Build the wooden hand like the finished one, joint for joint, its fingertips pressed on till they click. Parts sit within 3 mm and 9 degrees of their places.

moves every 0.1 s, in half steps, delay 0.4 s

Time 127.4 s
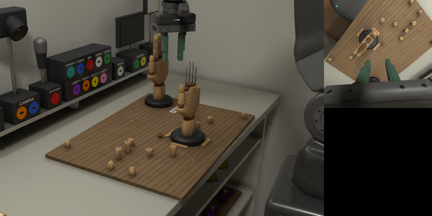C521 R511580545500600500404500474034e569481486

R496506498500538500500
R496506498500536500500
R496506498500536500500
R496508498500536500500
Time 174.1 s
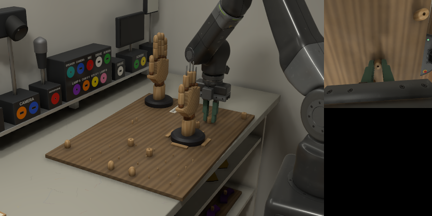C521 R544638575500600500588500453017e558502525

R491416482
R486410475
R481408469
R479408466
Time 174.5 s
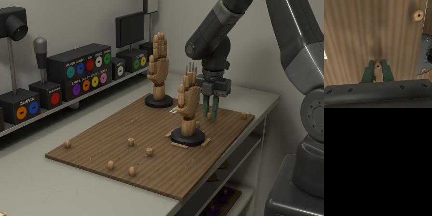C521 R544631574500600500588500453017e562497519

R477410463
R477412460
R476414458
R474414459
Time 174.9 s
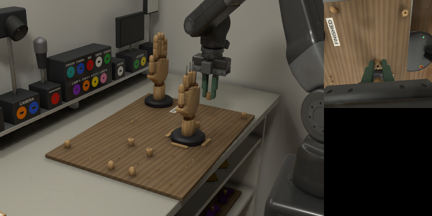C521 R541611569500600500588500453017e568487505

R475416461
R477422463
R479438466
R484460472
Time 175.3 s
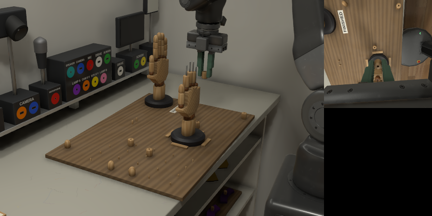C521 R535591560500600500588500453017e574481492

R488484481
R493506490
R498516494
hold
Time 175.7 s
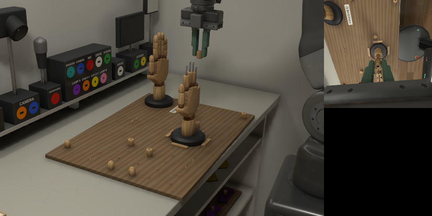C521 R530576553500600500588500453017e579478484

hold
hold
hold
R502500499
